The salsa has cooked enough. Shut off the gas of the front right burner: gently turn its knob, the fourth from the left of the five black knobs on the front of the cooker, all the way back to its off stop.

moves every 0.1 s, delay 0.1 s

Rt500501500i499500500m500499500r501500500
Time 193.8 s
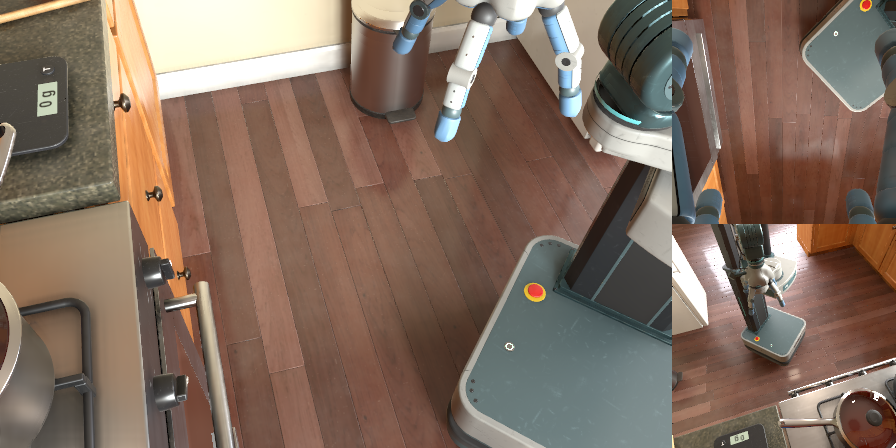C554 R542609379500600500586500449160t500407658i593500658m500593658r407500658e611547397

R498502498t500512500i488500500m500488500r512500500
R495504495500501501500
R490509490499503503500t500511499i489500499m500489499r511500499
R485513485498504506500t500511499i490500499m500490499r510500499
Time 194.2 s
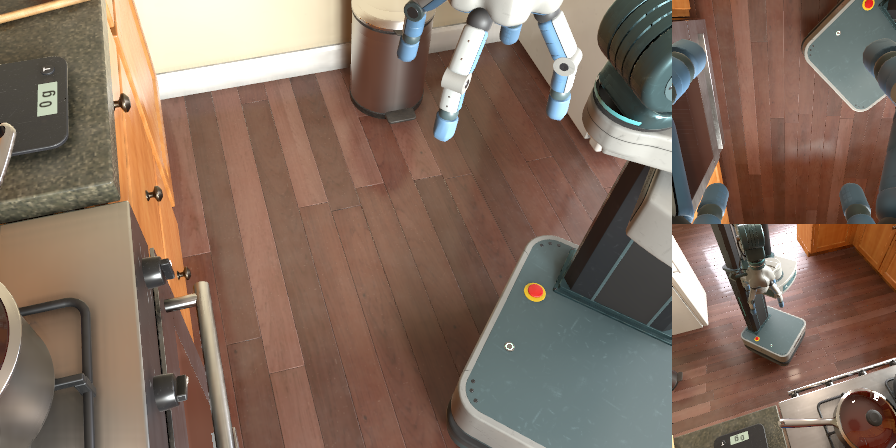C554 R540610378499600500585501448146t500418658i583500658m500583658r417500658e611547396

R479518479497505508500t500512500i489500500m500489500r511500500
R473522473496507511500t500512500i488500500m500488500r512500500
R468527468495508514500t500513500i488500500m500488500r512500500
R465531465494508517500t500505500i488500500m500488500r512500500
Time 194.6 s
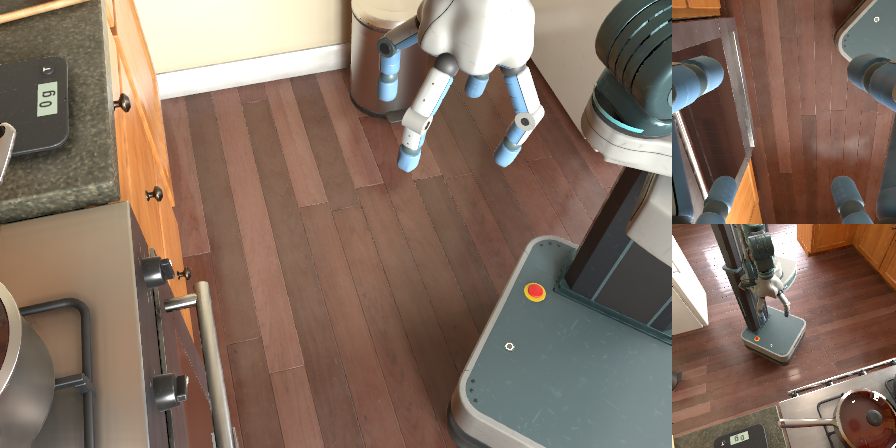C554 R528620366483599496579511439114t500435657i568500658m500568658r432500658e606546393

R463533463492509521500t500505500i495500500m500495500r505500500
R462533462490509523500t500503500i495500500m500495500r505500500
R463532462489509525500t500506500i493500500m500493500r507500500
R463533463488508526500t500516498i477500497m500477497r523500497e473497478
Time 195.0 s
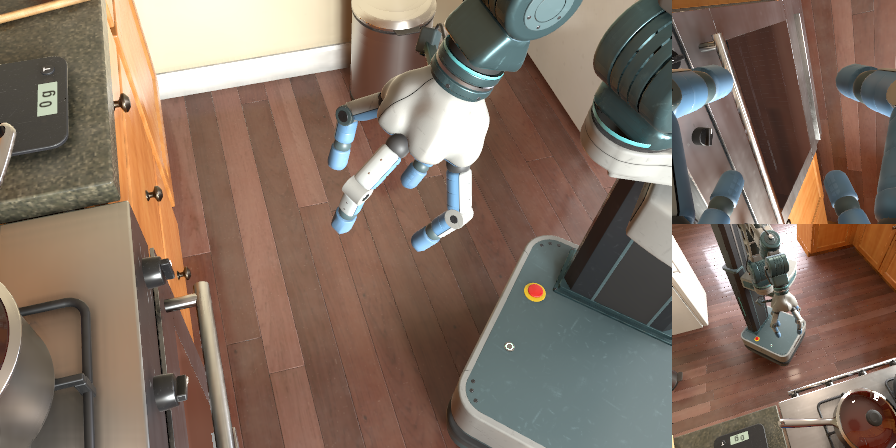C554 R511634351453588488565525428101t500440657i560500658m500560658r440500658e599545387

R465532466487508527500t500506499i491500499m500491499r509500499e459498473
R467530468486507528500t500495500i505500500m500505500r495500500e447504461
R471526471487505526500t500491501i512500501m500512501r488500501e446514445
R477522475489503523500e452524432
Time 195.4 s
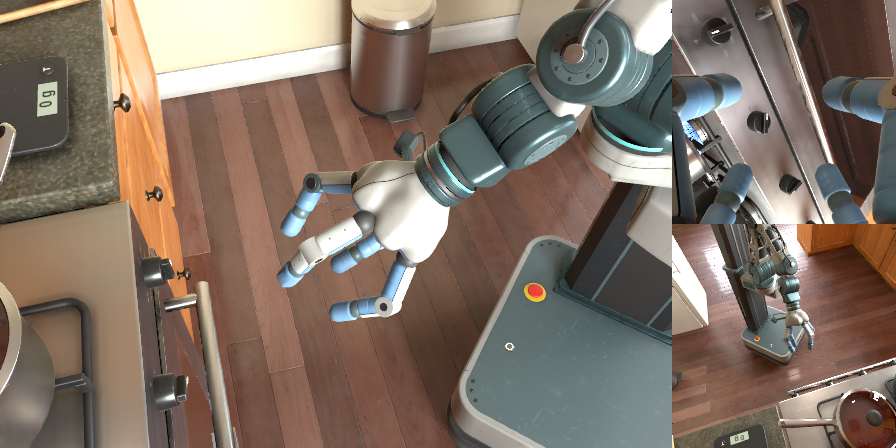C554 R495646337423562482546532417094t500442657i556500657m500556657r444500657e579547371

R480519479490502521500e456538421
R481517480491502519500e463553416
R482517479491501518500e475570428
R483516478491500519500
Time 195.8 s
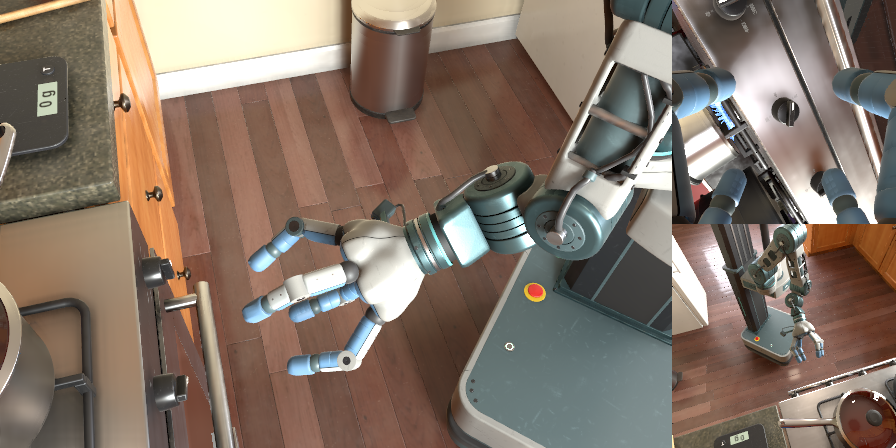C554 R487653329410537478535531412099t500441657i559500657m500559657r441500657e563567341

R483515481490501519500
R484515483491501517500
R487513487493501515500
R490510491494500512500
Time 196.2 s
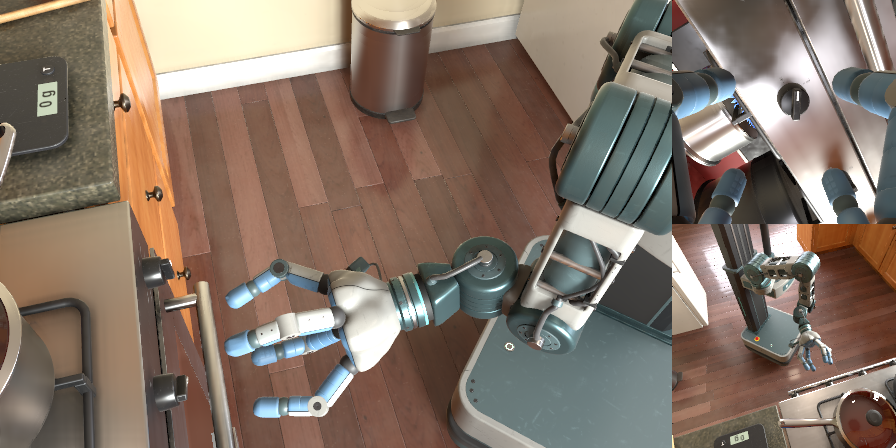C554 R480659321404512476527528408099t500441657i559500657m500559657r441500657e562596333

R494506495495500509500
R495504496497500506500
R497503498498500504500
hold
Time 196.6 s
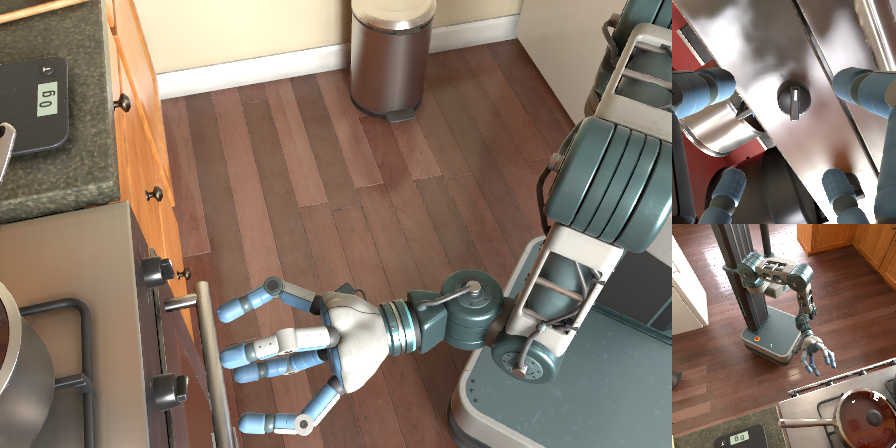C554 R477660320403501476524526406099t500441657i559500657m500559657r441500657e564606338

R500501500
Re502501507
hold
hold
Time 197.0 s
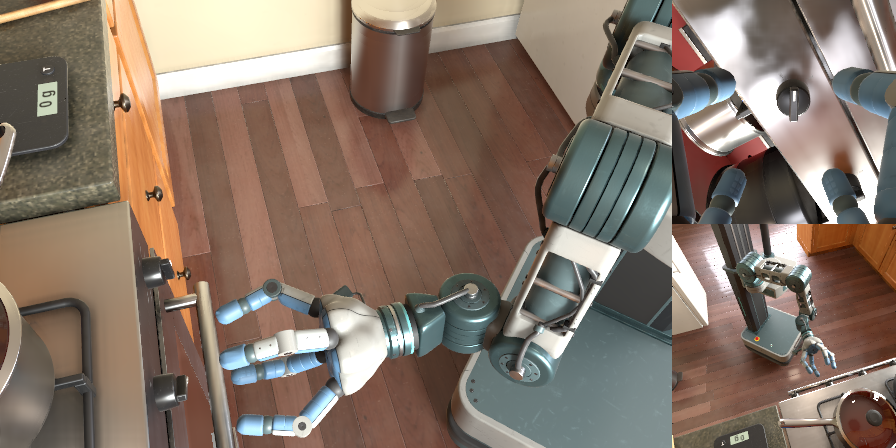C554 R477661320403500475524526406099t500441657i559500657m500559657r441500657e564607339

R498500499t500501500i499500500m500499500r501500500e501499503
R489502496t500512500i488500500m500488500r512500500
R480504493
R473506490t500512500i488500500m500488500r512500500
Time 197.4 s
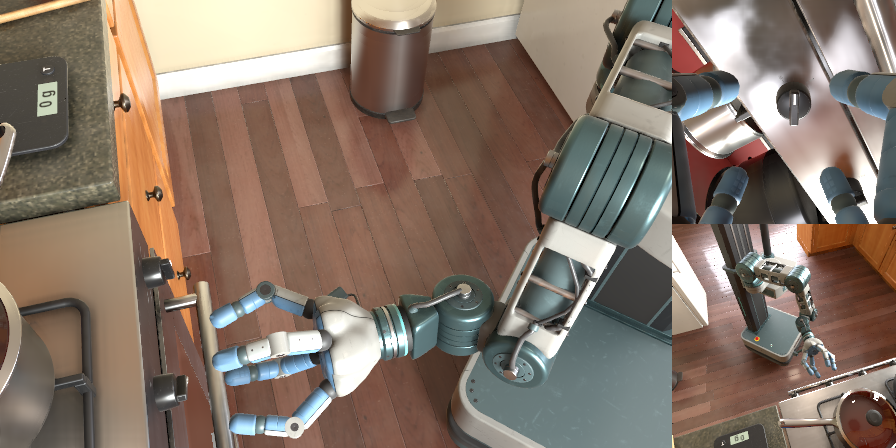C554 R473661318403500476524526406082t500450657i551500657m500551657r449500657e561608340

R471504489t500512500i488500500m500488500r512500500
R475502492t500512500i488500500m500488500r512500500
R481501494t500512500i488500500m500488500r512500500
R489501497t500512500i488500500m500488500r512500500
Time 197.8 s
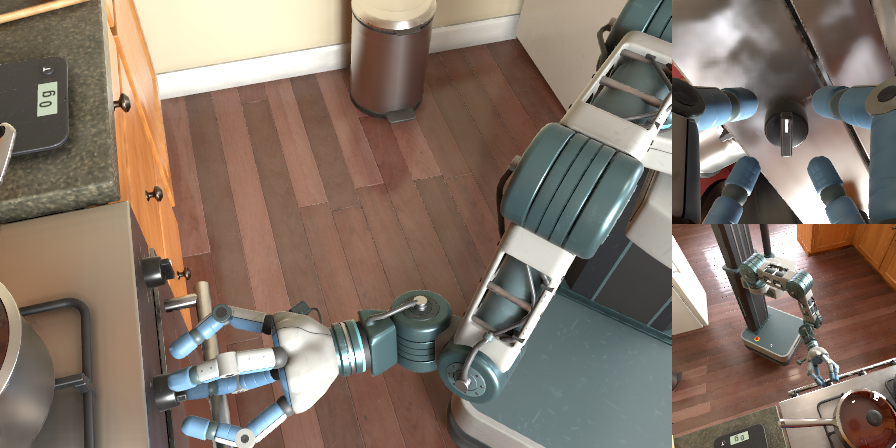C554 R462663315403500476524526406054t500464657i538500657m500538657r462500657e554608339

R494500498t500511500i488500500m500488500r512500500
Rt500502499i497500499m500497499r503500499e505503514
Rt500507497i489500496m500489496r511500496e506503514
Rt500501499i498500499m500498499r502500499e507504514
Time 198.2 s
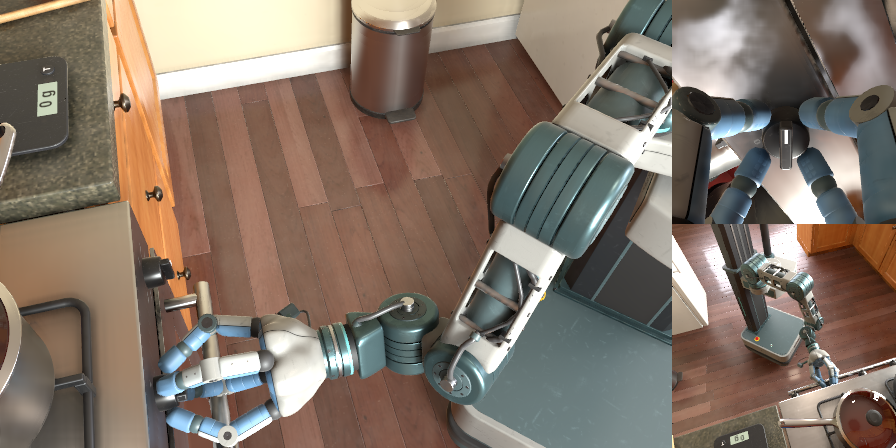C554 R461663314403500475524526406035t500473656i528500656m500528656r472500656e553608339

Rt500507498i490500497m500490497r510500497e507504514
Rt500511496i483500493m500483493r515500494e507504514
Rt500509497i485500494m500485494r513500495e507504514
Re507504514
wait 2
R500500500505500502500
R500500500511500503500e505503512
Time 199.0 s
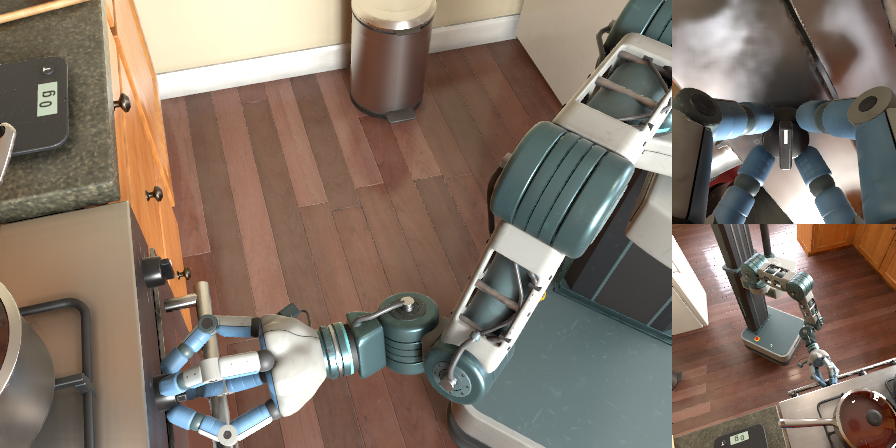C554 R461663314403500475524527407031t500476656i526500656m500526656r476500656e553608338

R500500500518500505500
R500500500524500507500t500509497i485500494m500485494r513500495
R500500500531500508500t500510496i482500492m500482492r515500493
R500500500534500509500t500509496i485500493m501485493r513500494
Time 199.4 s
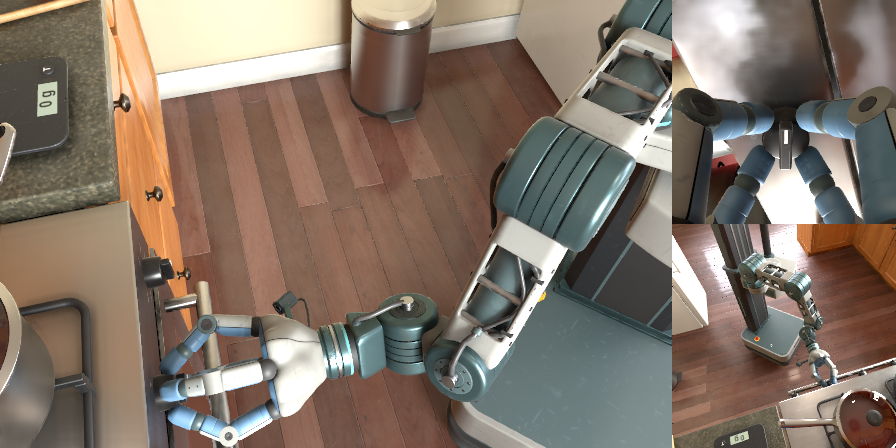C554 R461663314403500476520554419030t500476656i526500656m500525656r476500656e553608339

R500500500536500510500t500510495i483500492m501483492r515500493
R500500500536500510500t500511495i481500491m501480491r517500492
R500500501536500510500t500510496i483500492m501483492r515500493e498500498
R500500501536500510500t500511495i481500491m501480491r517500492e501501502
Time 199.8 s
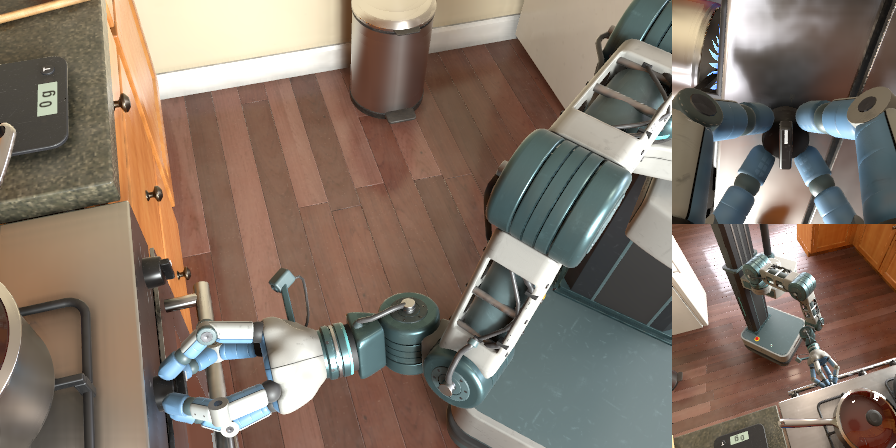C554 R461663314403500475511590458030t500476656i525500656m500525656r476500656e551608336

R500500501535500510500t500512494i480500490m501479490r518500491e500501500
R500500501535500510500m501479490e499501499
R500500501536500510500m501479490e500500501
R500500501535500510500e501501503
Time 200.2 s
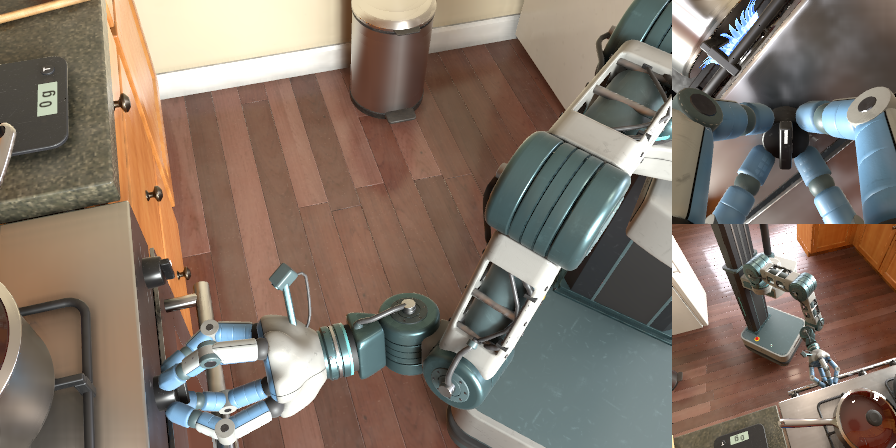C554 R461663314403500475498600509030t500477656i525500656m500525656r476500656e551608336

R500500501532500509500
R500499501529500508500
R500499501524500507500
R500499501519500506500
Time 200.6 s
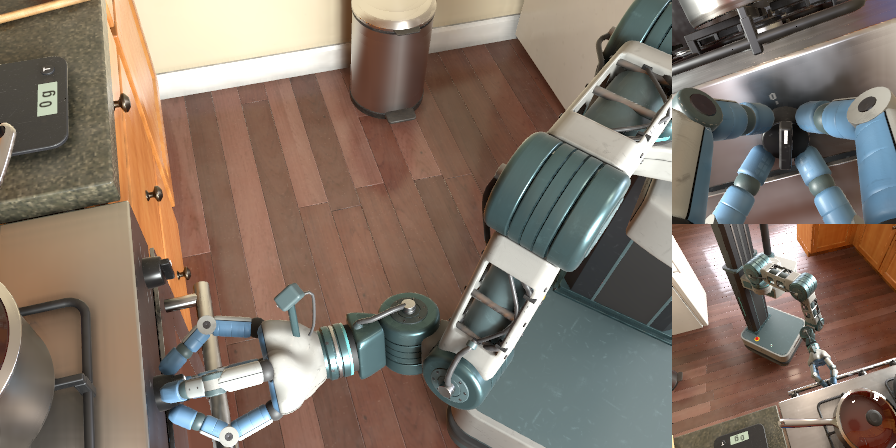C554 R461663314403500475488587548030t500477656i525500656m500525656r476500656e551608335

R500499501514500504500
R500499501511501503500
R500499501509501503500
R500499501507500503500
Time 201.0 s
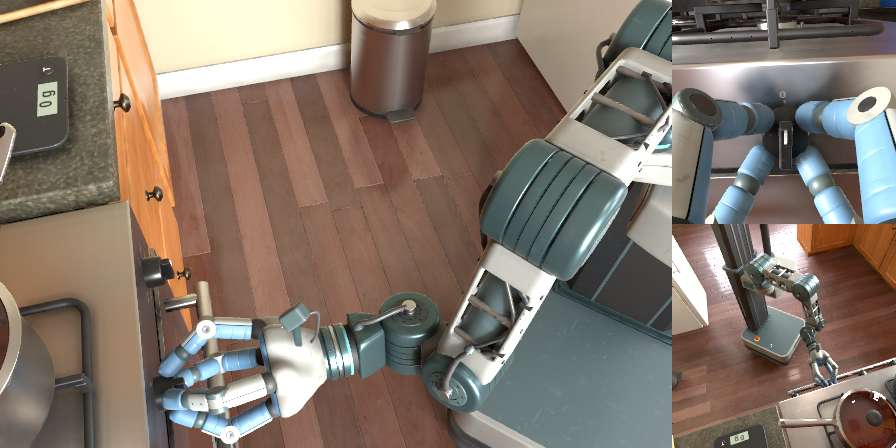C554 R461663314403501475483573567030t500476656i525500656m500525656r476500656e550608333

R500499502505500502500
R500499502504500501500
R500499501503500501500t500512495i480501491m501479490r518501491
R500500500499500500500i480501491m501479490r518501491
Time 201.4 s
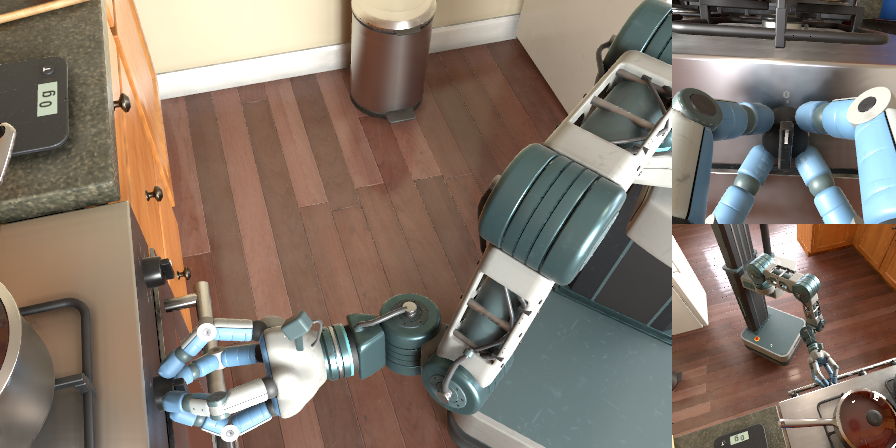C554 R461663314403500475482566573030t500477656i525500656m500525656r476500656e549608332

Ri481501491m501479490r519501491
Ri481501491m501479490r518501491
Ri481501491m501479490r518501491
Ri481501491m501479490r518501491
Rt500509496i485501493m501484492r514501493
R501500501t500503499i495500498m500494498r505500498
R503500501t500499500i501500500m500501500r499500500
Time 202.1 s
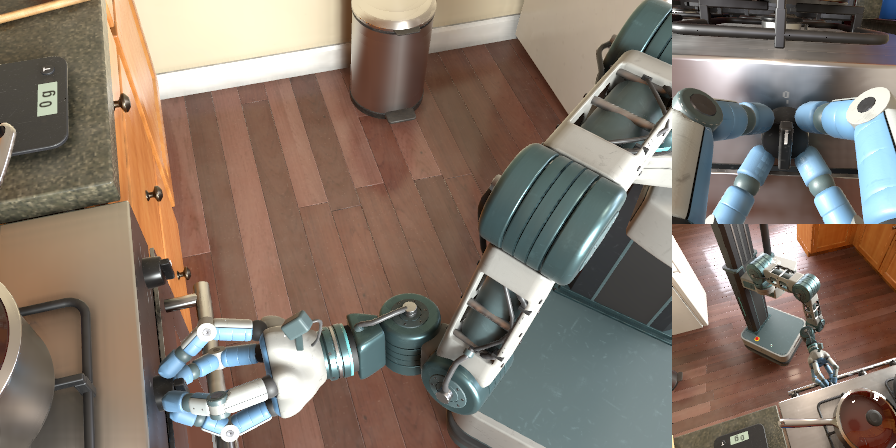C554 R461663314403500475482567572031t500476656i525500656m500526656r475500656e549608332

R505500502t500497500i503500500m500503500r497500500
R509500503t500495500i505500500m500505500r495500500e507501504
R517499505t500481500i518500500m500517500r482500500e515501508
R526499507t500471501i528500501m500528501r472500501e522502510
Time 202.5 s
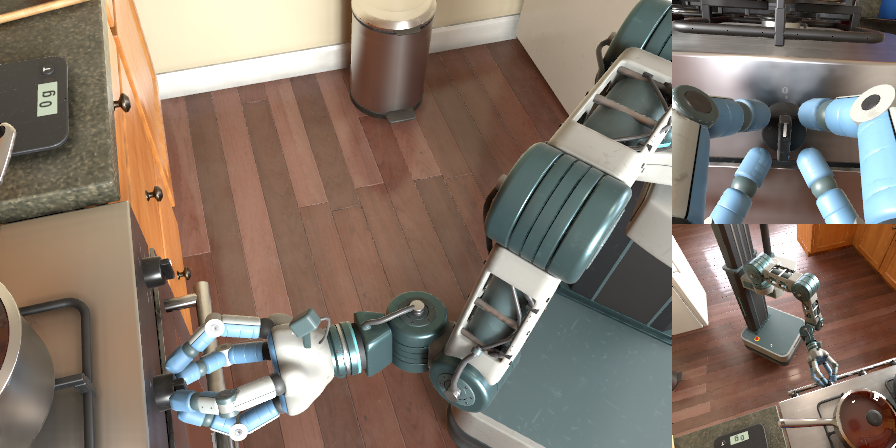C554 R465663315403500475482567572046t500468657i532500657m500533657r468500656e553608334

R533500508t500476501i524500501r475500501e528503512
R535500509i515500500m500515500e532503515
R531500508
R525500506t500498500
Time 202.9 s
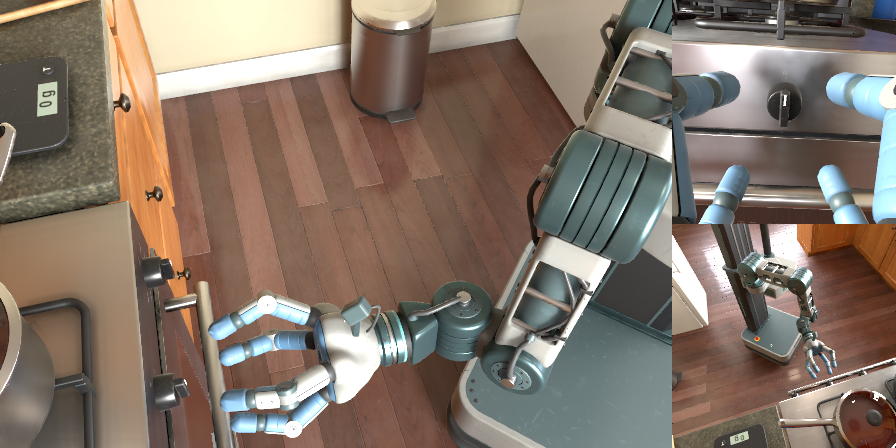C554 R479663319403500475482567572093t500444658i556500657m500556658r444500657e565609339

R517500504t500499500e519500512
R510499503e513500509
R504499501e506500504
hold
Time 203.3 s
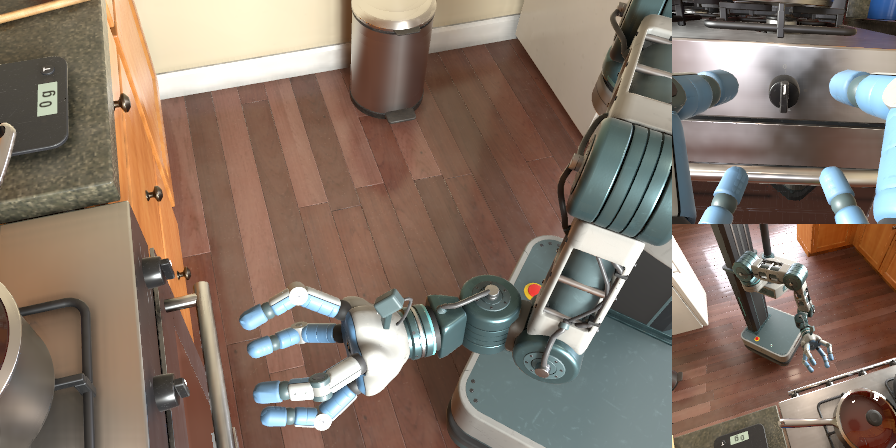C554 R484663320403500475482567572094t500443657i557500657m500556657r444500657e571609342

R500501500
hold
hold
hold
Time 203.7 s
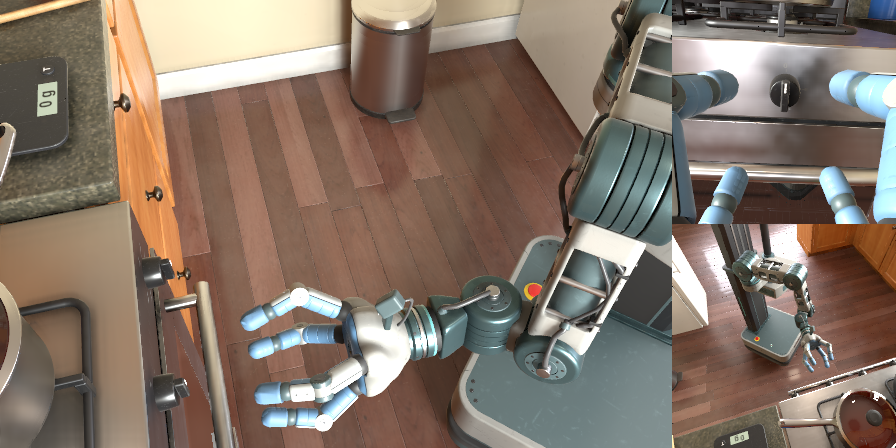C554 R484663320403500475482567572094t500443657i557500657m500556657r444500657e571609342

hold
hold
hold
hold
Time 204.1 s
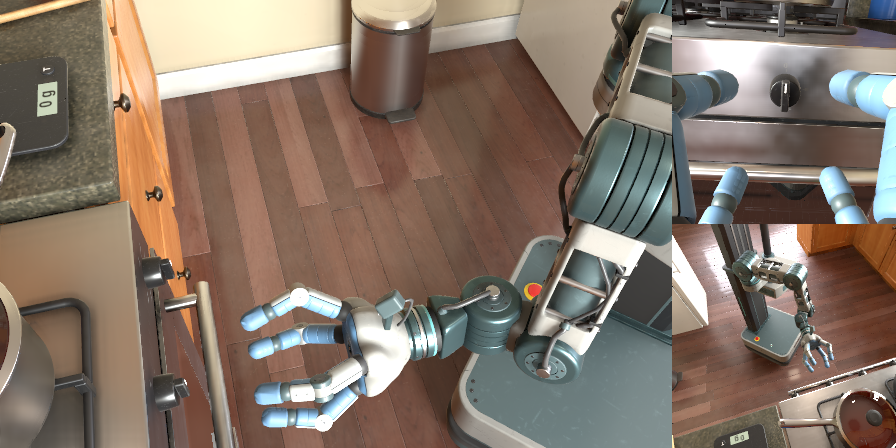C554 R484663320403500475482567572094t500443657i557500657m500556657r444500657e571609342

done
